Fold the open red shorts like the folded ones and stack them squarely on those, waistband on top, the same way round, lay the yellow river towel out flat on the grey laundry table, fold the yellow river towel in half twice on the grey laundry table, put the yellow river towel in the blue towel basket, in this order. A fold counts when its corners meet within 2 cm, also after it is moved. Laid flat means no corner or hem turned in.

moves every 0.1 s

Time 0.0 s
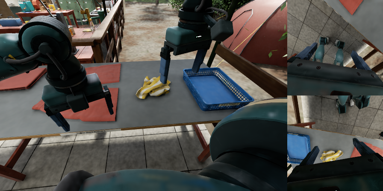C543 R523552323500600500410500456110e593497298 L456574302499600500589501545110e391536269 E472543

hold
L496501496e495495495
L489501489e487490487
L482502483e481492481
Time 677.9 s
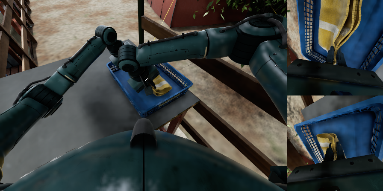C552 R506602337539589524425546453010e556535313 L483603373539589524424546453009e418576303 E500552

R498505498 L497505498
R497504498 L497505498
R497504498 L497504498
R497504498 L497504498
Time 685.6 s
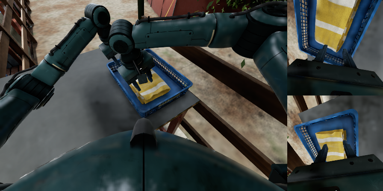C552 R497589331527595517420532450049e556531313 L474590367526595517420531449049e414568306 E500552

R496500496502500497500e491497500 L492497492
R496500496502500497500e490498500 L491497491501500498500
R496500496503500497500 L491496490501500498500
R496500495503500496500 L489495489502500497500
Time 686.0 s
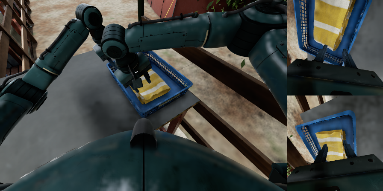C552 R495589330531593521421538451049e553529313 L470588363529594518420535451049e409570304 E500552

R495500495503500495500e486495499 L488495488502500497500
R494500495503500495500e484492498 L487495488502500497500
R494500494503500495500e484489497 L487495488501500497500
R495500494503500495500e482488496 L487495487501500497500
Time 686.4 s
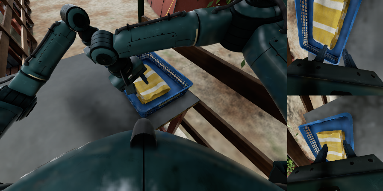C552 R493589327538589525425546453049e546526312 L464586358534592521422540451049e402572299 E500552

R494500494503500495500e483489496 L487494487502500498500
R494500494503500496500e483491496 L487494486502500498500
R494500494503500496500e482490495 L487494487502500497500
R494501494503500495500e482493495 L488495487501500497500
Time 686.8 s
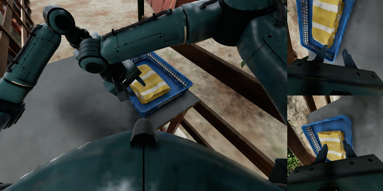C552 R490589325544585529428553455049e539521310 L459583352537590524424544453049e395573294 E500552

R495500495503500495500e485497496 L488495488501500497500
R496500495503500496500e485498496 L490495489502501497500
R496500495503500496500e488500497 L490496490
R496500496502500497500e489500497 L491496491501500498500
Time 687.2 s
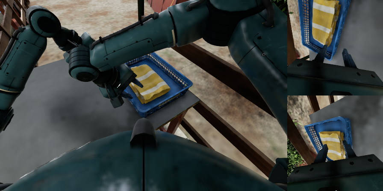C552 R489589323549581532431559457049e533521309 L455581348540588525425548454049e390574289 E500552

R496501496501500497500e490500497 L492497492
R497501497501500498500e492501498 L493498494501500499500
R498500498501500499500 L496498496
hold
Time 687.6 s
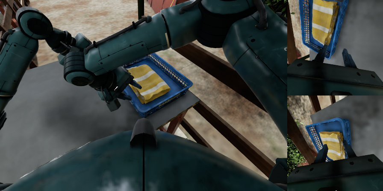C552 R487589322552579533433561458049e529521308 L452580346542587527426549454049e386574285 E500552

L501500500
hold
hold
hold
R502500502499500501460
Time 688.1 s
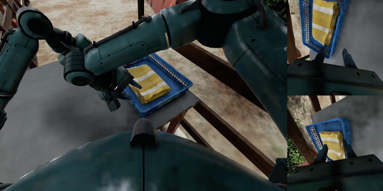C552 R487589322552579533433561458049e529521308 L452580346542587526426549454049e386574285 E500552

R503500503498500502460
R504501504498500504460
R505501503497500504460
R506501504497500505500
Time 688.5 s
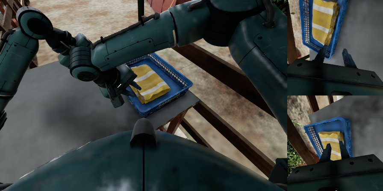C552 R489590323548582530430557457022e534521309 L452580346542587526426549454049e386574285 E500552

R505501505497500505500
R505502505496500506500
R506503504496500506500
R506503504496500506500
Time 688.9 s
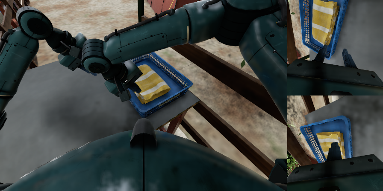C552 R491590325542587527426550454000e541522311 L452580346542587526426549454049e386574285 E500552

R505503505496500506500
R504504504495500507500
R505504504495500507500
R504506503495500507500
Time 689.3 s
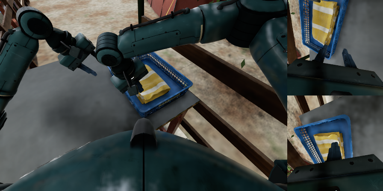C552 R494592327532593520422538451000e549523312 L452580346542587526426549454049e386574285 E500552

R504507503496500507500
R503509502496500506500
R503510502496500506500
R503511502496500506500
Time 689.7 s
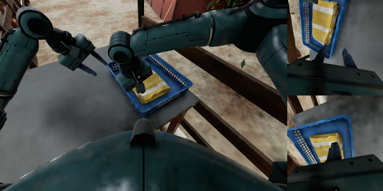C552 R495595328523596514418527449000e555527312 L452580346542587526426549454049e386574285 E500552

R502511502497500506500
R502512502497500505500
R502511501497500504500
R501510501497500504500
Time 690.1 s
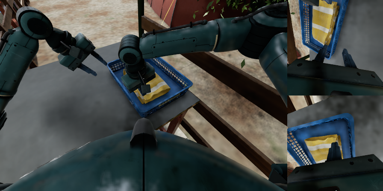C552 R496600328515598510417518448000e560531313 L452580346542587526426549454049e386574285 E500552

R501508501498500503500
hold
hold
hold
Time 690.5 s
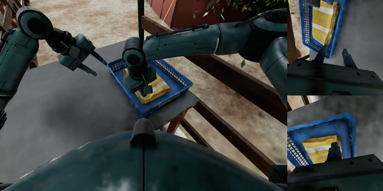C552 R496602329512599508416515448000e562533312 L452580346542587526426549454049e386574285 E500552

R500503499
R500505499
R500507499
R500507499500500501500
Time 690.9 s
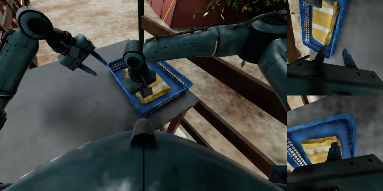C552 R496604328512599508416515447000e561534313 L452580346542587526426549454049e386574285 E500552

R500508499
R500509499
R500509499e499501500
R500508499499500500500
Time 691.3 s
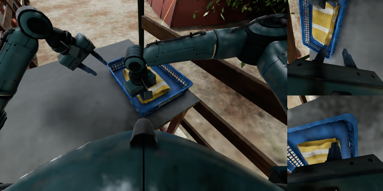C552 R496607328512599508416514447000e562535313 L452580346542587526426549454049e386574286 E500552

R500506500
R500506500
hold
hold
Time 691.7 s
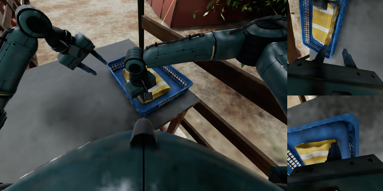C552 R496609328512599507416514447000e561536313 L452580346542587526426549454049e387574286 E500552

hold
R500500500
R500501500
R500502500
R500502500
R500502500
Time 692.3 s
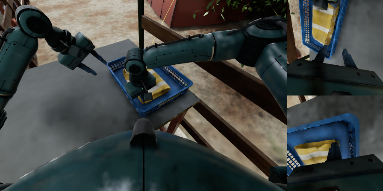C552 R496610328512599507416514447000e561536313 L452580346542587526426549454049e387574286 E500552

R500502500
R500502500
R500502500
R500502500
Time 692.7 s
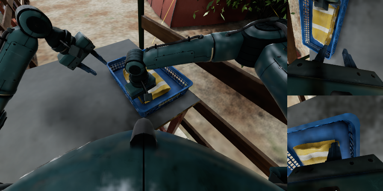C552 R496611328512599507416514447000e561537313 L452580346542587526426549454049e387574286 E500552

R500502500
R500502500
R500502500
R500502500
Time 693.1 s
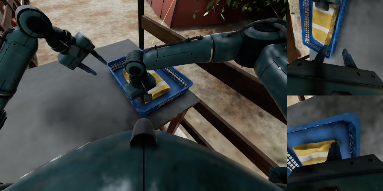C552 R496612328512599507416514447000e561537313 L452580346542587526426549454049e387574286 E500552

R500503500
hold
R500502500
R500502500501500500500
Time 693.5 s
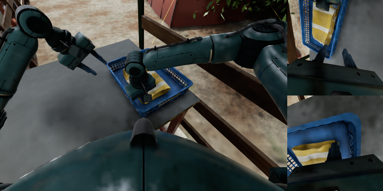C552 R496612328512599507416514447000e561538313 L452580346542587526426549454049e387574286 E500552

R500503500
R500503500
R500503500
R500503500
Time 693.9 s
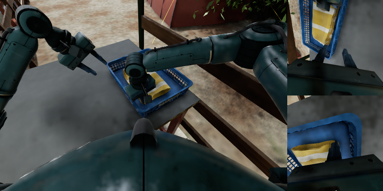C552 R496613328512599508416514448000e561538313 L452580346542587526426549454049e387574286 E500552

R500504499
R500504499
R500504500
hold
R500504499
R500500500
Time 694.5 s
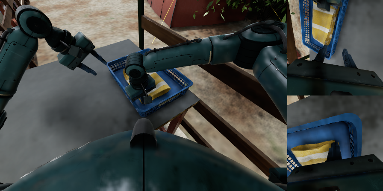C552 R496613328512599508416515448000e561538313 L452580346542587526426549454049e386574286 E500552

hold
hold
hold
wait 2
R500499499
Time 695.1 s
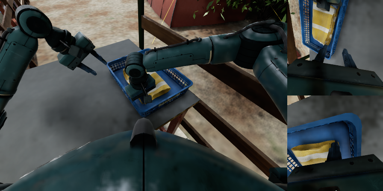C552 R496613328512599508416514448000e561538313 L452580346542587526426549454049e387574286 E500552

R500496499
R500492499
R500490500
R500488501
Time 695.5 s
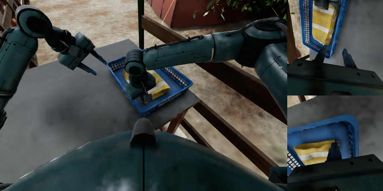C552 R496610328512599508416514447000e561537313 L452580346542587526426549454049e387574286 E500552

R500487501499500500500
R500487500
R500488500
R500488500
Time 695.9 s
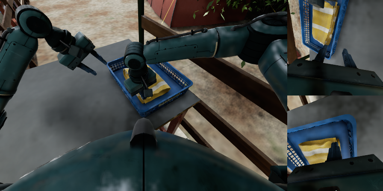C552 R496605328512599507416514447000e562534313 L452580346542587526426549454049e387574286 E500552

R500489500
R500491500
R500493500
R500496500
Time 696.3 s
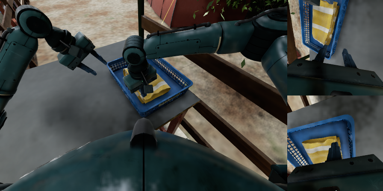C552 R496601328512599507416514447000e562532312 L452580346542587526426549454049e387574286 E500552

hold
hold
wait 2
R498495499501500498500
R497490499503500496500
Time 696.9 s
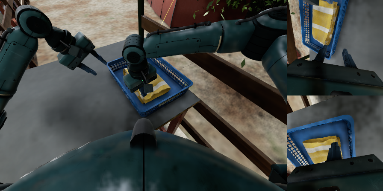C552 R496600328512599507416514447000e562531312 L452580346542587526426549454049e387574286 E500552

R497487498504500495500
R498487498504500495500
R497487498503500495500
R497488499503500495500
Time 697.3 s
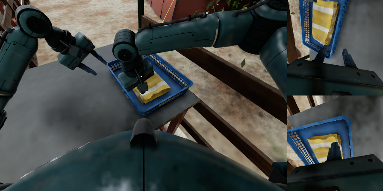C552 R495594327520597513418524448000e557527312 L452580346542587526426549454049e386574286 E500552

R499493499
hold
hold
R500500500
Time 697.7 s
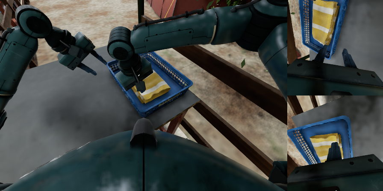C552 R494592327523596514418527449000e555526312 L452580346542587526426549454049e386574286 E500552

R499500500500500499540
R498499499501500498540e493494499
R497498498503500496540
R497497498503500495540
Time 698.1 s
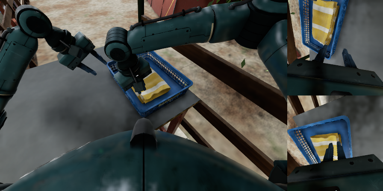C552 R494592326525596515419529449013e553524312 L452580346542587526426549454049e386574286 E500552

R497497498503500495540
R496497497504500495534
R495497496504500494500
R495497497504500494500
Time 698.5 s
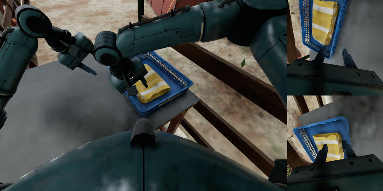C552 R492591325533592521422539451053e547522311 L452580346542587526426549454049e387574286 E500552

R495497497504500494500
R495496497504500494500
R495496497504500493500
R496497497504500494500
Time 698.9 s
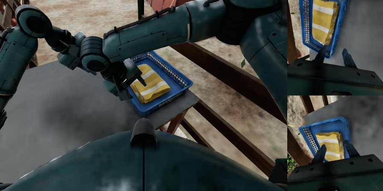C552 R490589324542587526426549454060e539521310 L452580346542587526426549454049e387574286 E500552

R496497497504500494500
R496497497504500494500
R496497497504500494500
R496498497503500495500
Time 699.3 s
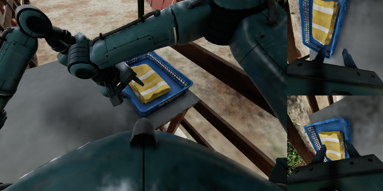C552 R488588323549581531431558457060e532520309 L452580346542587526426549454049e387574286 E500552

R497498498503500496500
R498499499
hold
R500500500
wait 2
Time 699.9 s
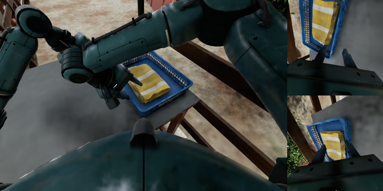C552 R487587322552579533433562458060e529520308 L452580346542587526426549454049e387574286 E500552

B497500503
B490501513
B479501527
B467501541
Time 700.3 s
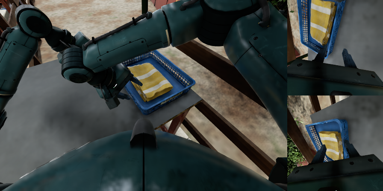C553 R487587322552579533433562458060e529520307 L452580345542587526426549454049e386574285 E500552

B456501553
B448501562
B443501570
B440501575
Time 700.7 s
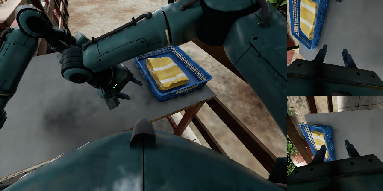C553 R487587322552579533433562458060e527520306 L452580346542587526426549454049e385574280 E500552

B438500576
B439500575
B443500571
B449501564
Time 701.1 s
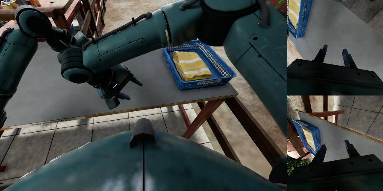C552 R487587322552579533433562458060e527520306 L452579346542587527426550455049e385574280 E500552

B456501554
B466501542
B476501529
B488500515
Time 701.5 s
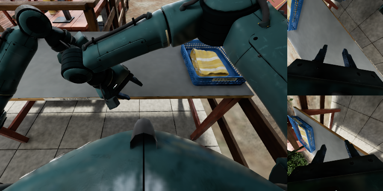C552 R487587322552578533433562459060e530520308 L452579346542587527426550455049e387574286 E500552

hold
hold
hold
hold
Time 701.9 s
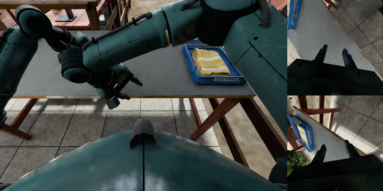C553 R487587322552579533433562458060e529520308 L452580346542587526426549454049e387574286 E500552

hold
hold
hold
hold
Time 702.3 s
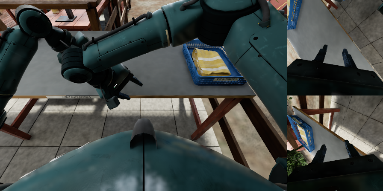C552 R487587322552579533433562458060e530520308 L452580346542587526426549454049e387574286 E500552

hold
hold
hold
hold
